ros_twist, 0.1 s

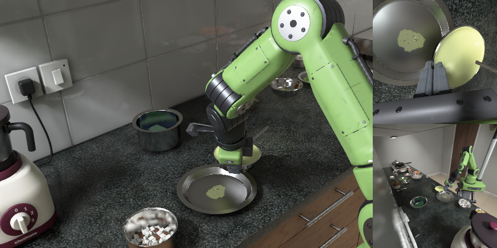R 273 -355 934, -4 -43 -90, -8 -90 43, 5. Camera 252 458 1508, 14 -86 -48, -99 -12 -7

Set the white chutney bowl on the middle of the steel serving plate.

twist: {linear: {x: 0.098, y: 0.118, z: -0.004}, angular: {x: 0.00, y: 0.00, z: 0.00}}
gripper: {position: 0.000}
